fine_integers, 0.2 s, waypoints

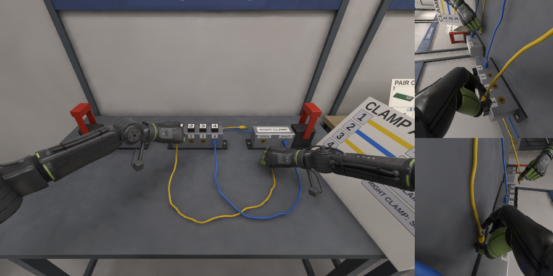R 642 -252 13, 77 -1 -64, 1 100 0, 20, tips 15 23 125, 15 71 125, 7 43 74, -10 40 66, -22 39 59. L 667 118 104, 77 0 -64, -1 100 0, 3, tips 16 -34 124, 16 -60 125, 7 -45 63, -10 -43 56, -22 -42 50. Base. Head 0 37. Camera 111 -1 532, 79 0 -61, 0 -100 0
64166,-25167,1263,62,22605,-89,1954,1513,2281,12450,1533,7125,12511,651,4345,7375,-1019,3996,6580,-2167,3883,5923,66698,11775,10392,-92,22609,-23,302,1625,-3442,12381,1553,-6012,12524,700,-4475,6285,-983,-4310,5565,-2165,-4213,5037,0,0,0,-11,6507

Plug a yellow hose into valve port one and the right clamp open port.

63532,-25183,3906,66,22607,-86,1986,1535,2242,12455,1450,7174,12566,648,4350,7390,-1030,4062,6483,-2141,3877,5928,66720,11762,10388,-94,22617,-20,0,1684,-4456,12075,1707,-4982,12154,696,-4481,6284,-1001,-4333,5544,-2094,-4170,5096,1,2,0,-19,6509
